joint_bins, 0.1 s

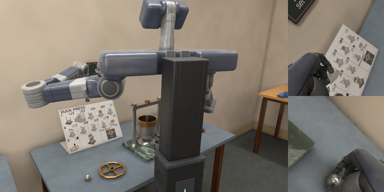R joints 43 51 -82 38 89 -34 -48, 611 -305 20, 0 1 -100, 90 45 0, 13, tips 15 28 124, 16 67 125, 6 44 70, -10 40 63, -21 40 56. L joints 69 83 -81 106 74 -65 20, 503 257 347, 0 0 -100, -95 30 0, 29, tips 16 -17 107, 16 -77 108, 6 -44 74, -9 -40 66, -21 -39 60. Torso joints 656. Base. Camera -752 391 740, 90 -34 -28, -35 -94 2

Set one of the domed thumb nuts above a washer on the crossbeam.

129 128 128 129 128 128 129 0 128 128 128 128 128 128 128 128 127 128 128 127 128 128 128 128 128 128 128 128 128 128 76 128 128 128 128 128 128 128 128 128 128 128 128 128 128 128 128 128 128 128
